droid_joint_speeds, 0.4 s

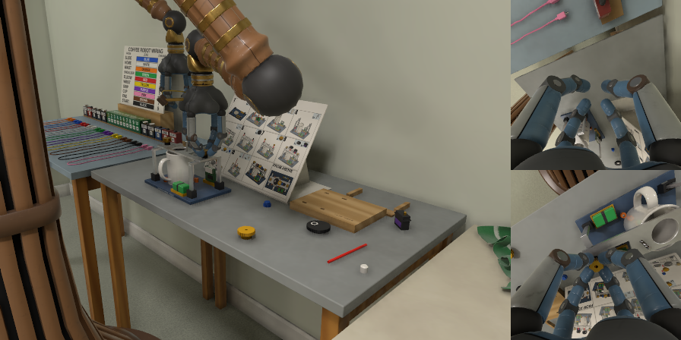R joints 60 44 -116 129 39 -103 56, 400 -88 143, 1 0 -100, 95 32 1, 18, tips 0 -19 179, 20 -1 178, 2 19 179, -18 1 179. L joints 52 99 -127 113 83 -52 -96, 584 311 207, 0 0 -100, 92 40 0, 33, tips 0 26 178, 27 0 178, 0 -26 178, -27 0 178. Torso joints 524. Base. Camera -281 -1000 452, 66 68 -31, 72 -69 1

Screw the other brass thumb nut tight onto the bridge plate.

[-0.01, 0.01, 0.01, 0.01, 0.01, 0.00, 0.01, 0.87, 0.000, -0.019, 0.004, 0.021, -0.003, 0.005, 0.003, 0.018, 0.004, -0.018, 0.002, 0.004, -0.07, -0.04, 0.06, -0.21, 0.13, -0.06, 1.08, 0.87, 0.000, 0.006, 0.006, 0.009, 0.000, 0.005, 0.000, -0.012, 0.005, -0.010, 0.000, 0.005, 0.003, 0.000, 0.000, 0.000]
